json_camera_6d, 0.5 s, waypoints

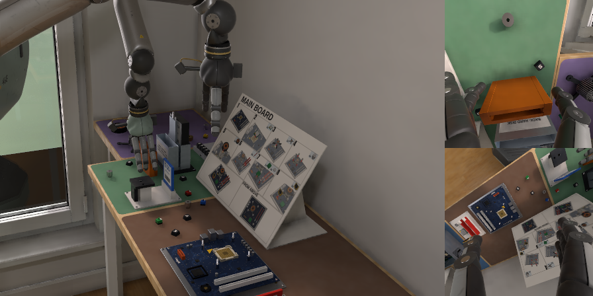R -17 -73 1322, -4 91 42, -2 -42 91, 126, tips 0 -75 145, 23 74 147, 0 74 147, -23 74 147. L -256 20 1760, -3 86 52, -32 -50 81, 116, tips 0 68 145, 23 -103 129, 0 -66 147, -23 -98 133. Base. Camera 818, 4 -91 -42
{"right": {"position": [-0.017, -0.073, 1.322], "rotation": [-0.999, -0.029, -0.034, -0.019, -0.421, 0.907], "gripper": 0.126, "thumb": [0.000, -0.075, 0.145], "index": [0.023, 0.074, 0.147], "middle": [0.000, 0.074, 0.147], "ring": [-0.023, 0.074, 0.147]}, "left": {"position": [-0.256, 0.020, 1.760], "rotation": [-0.947, 0.142, -0.288, -0.320, -0.497, 0.806], "gripper": 0.116, "thumb": [0.000, 0.068, 0.145], "index": [0.023, -0.103, 0.129], "middle": [0.000, -0.066, 0.147], "ring": [-0.023, -0.098, 0.133]}, "base": [0.000, 0.000, 0.000]}

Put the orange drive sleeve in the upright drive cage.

{"right": {"position": [-0.017, -0.073, 1.322], "rotation": [-0.999, -0.029, -0.034, -0.019, -0.421, 0.907], "gripper": 0.126, "thumb": [0.000, -0.075, 0.145], "index": [0.023, 0.074, 0.147], "middle": [0.000, 0.074, 0.147], "ring": [-0.023, 0.074, 0.147]}, "left": {"position": [-0.254, -0.007, 1.747], "rotation": [-0.947, 0.142, -0.288, -0.320, -0.497, 0.807], "gripper": 0.117, "thumb": [0.000, 0.068, 0.145], "index": [0.023, -0.103, 0.129], "middle": [0.000, -0.066, 0.146], "ring": [-0.023, -0.102, 0.129]}, "base": [0.000, 0.000, 0.000]}
